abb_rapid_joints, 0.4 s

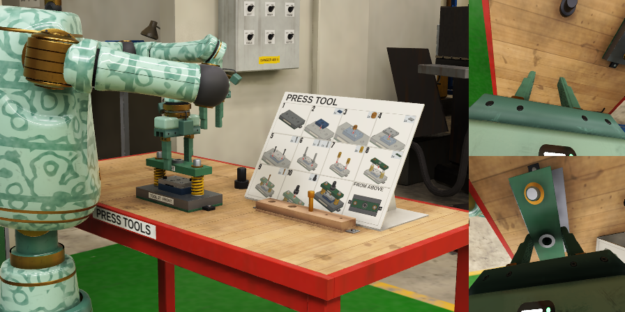R joints 87 5 -93 105 114 -108 14, 347 47 97, 0 0 -100, 86 50 0, 54. L joints 88 55 -80 101 125 -116 24, 483 302 159, 0 0 -100, -86 -51 0, 46. Torso joints 350. Base. Camera 87 -1723 439, 22 96 -18, 97 -22 0
T_ROB_R: MoveAbsJ [86.5,5.4,-92.7,105.0,114.3,-108.2,14.2], vmax, fine, tool0;
T_ROB_R: g_MoveTo 54.0;
T_ROB_L: MoveAbsJ [88.3,55.5,-79.7,100.8,125.0,-116.2,24.2], vmax, fine, tool0;
T_ROB_L: g_MoveTo 45.7;
Set_torso [350.4];
Set_base [0.0,0.0,0.0];

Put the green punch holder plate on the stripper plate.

T_ROB_R: MoveAbsJ [86.3,5.5,-92.8,104.8,114.1,-108.1,14.0], vmax, fine, tool0;
T_ROB_R: g_MoveTo 69.9;
Set_base [0.1,0.0,0.0];
